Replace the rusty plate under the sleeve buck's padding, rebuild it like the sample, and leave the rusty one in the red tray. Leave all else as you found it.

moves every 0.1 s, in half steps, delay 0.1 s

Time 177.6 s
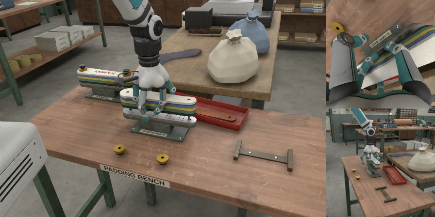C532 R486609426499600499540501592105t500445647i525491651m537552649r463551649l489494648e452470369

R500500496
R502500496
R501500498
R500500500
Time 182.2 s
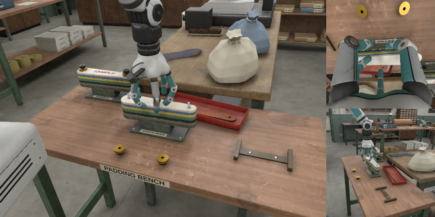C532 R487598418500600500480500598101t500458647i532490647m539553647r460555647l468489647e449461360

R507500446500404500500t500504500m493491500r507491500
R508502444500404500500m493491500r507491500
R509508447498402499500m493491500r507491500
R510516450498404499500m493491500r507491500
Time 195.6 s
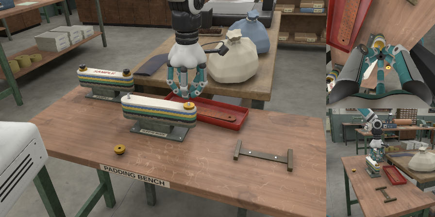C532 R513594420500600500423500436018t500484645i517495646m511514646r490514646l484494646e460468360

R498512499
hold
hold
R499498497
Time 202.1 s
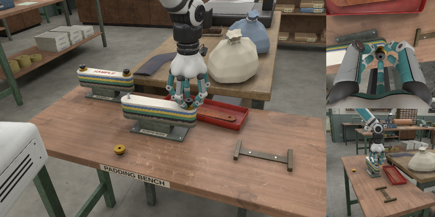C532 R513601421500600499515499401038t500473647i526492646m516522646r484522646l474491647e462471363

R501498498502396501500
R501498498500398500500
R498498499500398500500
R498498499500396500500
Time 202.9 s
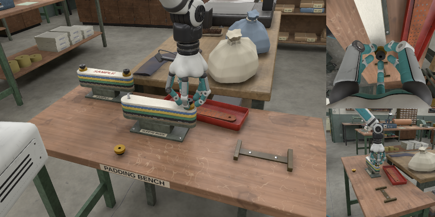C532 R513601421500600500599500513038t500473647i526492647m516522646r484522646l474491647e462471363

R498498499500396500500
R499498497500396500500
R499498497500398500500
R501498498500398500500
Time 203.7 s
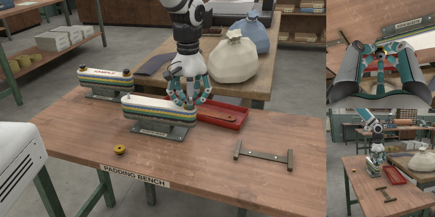C532 R513600421500600500490500599038t500473647i526492647m516522646r484522646l474491647e462471363

R499498497500396500500
R499498497500396500500
R499498497500398500500
R498498499500398500500
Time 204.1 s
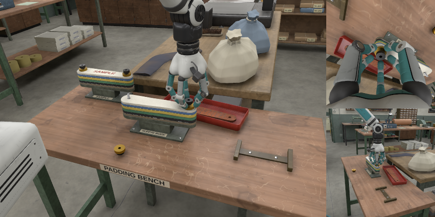C532 R513600421500600500430500571038t500473647i526492647m516522646r484522646l474491647e462471363

R500498500500396500500
R499498497500396500500
R499498497500398500500
R499496497501398498500
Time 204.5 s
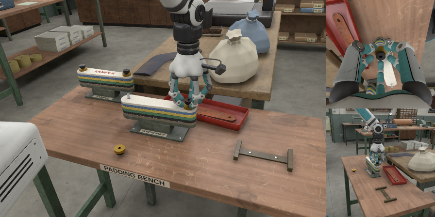C532 R513600421500600500400500502038t500473647i526492647m516522646r484522646l474491647e462471363

R498496499502412501500
R498498499500432500500
R499500497500460500500
hold
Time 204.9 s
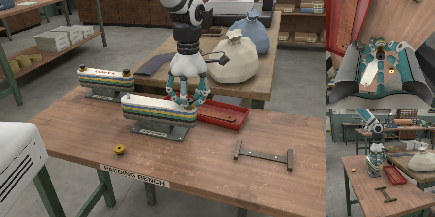C532 R513600421500600500421500438038t500473647i526492647m516522646r484522646l474491647e462471363

hold
hold
Rt500503500i498501500m499499501r501498501l503501500
Rt500507500i494502500m497496501r503496501l506502500
Rt500510500i491503500m495493500r505493500l509503500
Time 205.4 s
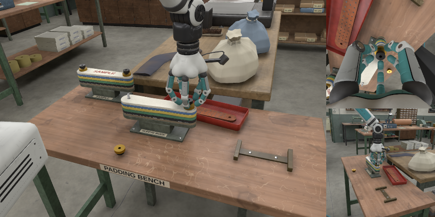C532 R513600421500600500423500437037t500474647i525492647m515521647r484522647l476492647e462471363

Rt500506500i490503500m497495500r504495500l505502500
R501498498500504500500t500506500i495502500m496495500r504495500l505502500
R499498497500510500500t500502499i499500499m499499499r501499499l502501499
R498498499500528500500t500509495i490503493m493490493r507490493l512504493
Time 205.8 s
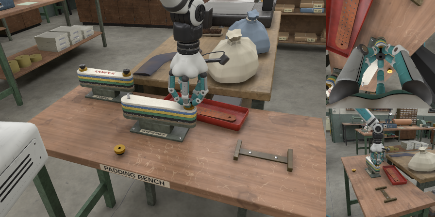C532 R513600421500600500421500438023t500482648i517495647m511516647r488516648l482494647e462471363

R498498499500550500500t500516490i480506486m487482486r513482486l521506486
R499498497500574500500i481506488m488484488r512483488l520506488
R499496497501592498500t500517490i480508487m487482487r512481486l521506487
R498496499501600498500t500518489i478509485m486481485r512478484l524506484
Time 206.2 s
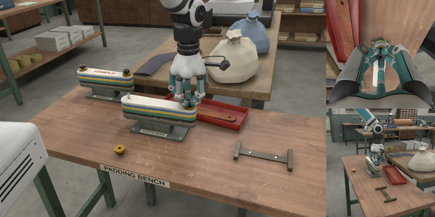C532 R513601421500600500403500477019t500483646i515494645m510514645r491516646l484495646e462471363

R498496499500604500500t500520488i476510483m484478482r514476482l527507482
R498496499500604500500r513476482
R500496500500604500500
R500494500500602500500m485479483
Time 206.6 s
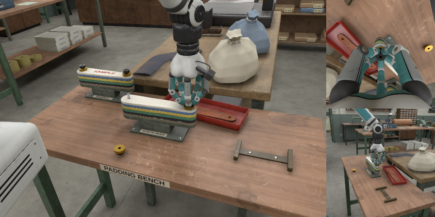C532 R513601421500600500414500551018t500483646i515494645m510514645r491515645l484495645e462471363

R500496500502602501500
R500496500502604501500
R500494500500604500500
R500496500500604500500
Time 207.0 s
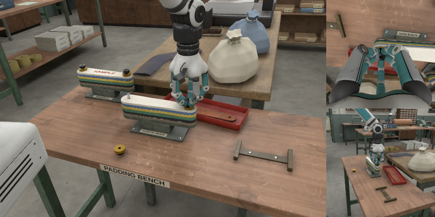C532 R513601421500600500465500594018t500483646i515494645m510514645r491515645l484495646e462471363

R500496500501604498500t500520487i477511483r512475482l527506481
R500494500501602498500
R501496498500602500500
R501496498502604501500
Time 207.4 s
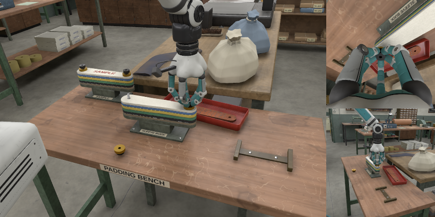C532 R513601421500600500548500587018t500483646i515495645m510514645r490515645l484495646e462471363

R501494498502604501500
R501496498500604500500
R501496498500602500500
R501496498501602498500
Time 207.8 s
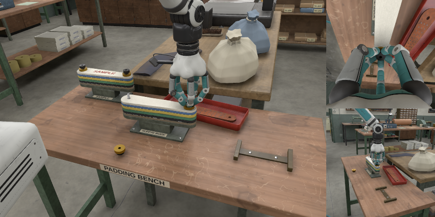C532 R513601421500600500593500538018t500483646i515495645m509514645r490515645l484495646e462471363

R501496498501604498500
R501496498500604500500i477511484m487478483r512475482
R501496498502602501500
R499496497500602500500
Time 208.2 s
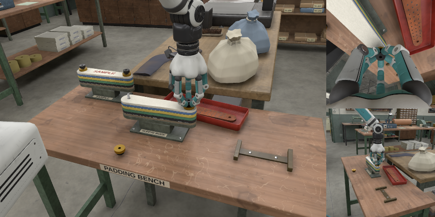C532 R513601421500600500589500454018t500483646i515495645m510514645r490515645l484494646e462472363

R499496497500604500500
R499496497501604498500
R499496497501604498500
R499496497500602500500
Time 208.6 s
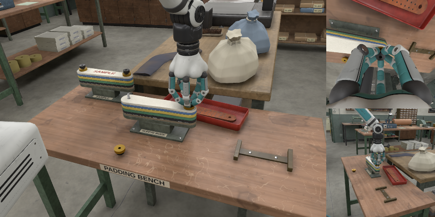C532 R513601421500600500531500405018t500483646i515495645m510514645r490515645l484494646e462471363

R499496497500602500500
R499496497500594500500
R499496497500578500500
R499496497500552500500r511475482l527508481
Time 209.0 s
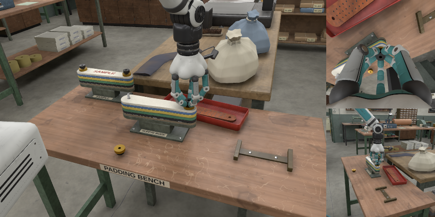C532 R513601421500600500461500408018t500483646i515495645m510514645r490515645l484494646e462471363

R498496499500524500500
Rt500516491i484509490m491483489r507479488l521506487
Rt500515491i486508491m492484490r506481489l519505488
hold
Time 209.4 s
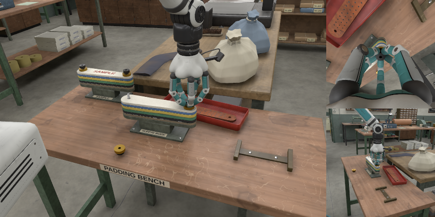C532 R513601421500600500446500416019t500483646i516495645m510514645r489515646l484495646e462471363

R499496497
hold
R499494497
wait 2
Rt500509495i491504495m496491495r504489494l511504494
Rt500501500i499500500m500499500r500499500l501500500
Rt500499500i501500500m500501500r500501500l499500500
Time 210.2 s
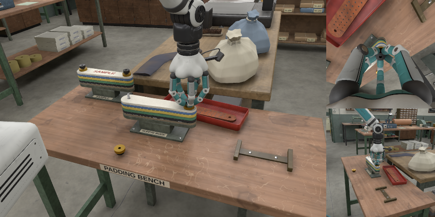C532 R513601421500600500446500416020t500482646i516495646m510514646r488515646l483494646e462471363

R499494497500498500500
R498496499500496500500t500500499i501500499m501500499r499500499l500500499
R498498499500490500500t500500499m501500499r499500499l500500499
R498498499500472500500t500496499i504499499m503503499r497503499l497499499
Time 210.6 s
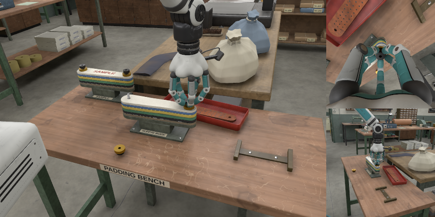C532 R513600421500600500448500415023t500481647i517495646m510516646r488516646l481494647e462471363

R499498497500452500500t500491499i507498500m506507500r496506500l492498499
R499498497500426500500t500492500i507498501l493498500
R499498497500408500500t500496500m503504501r498503501l495499501
R498498499500400500500t500500501i503499501m501501501
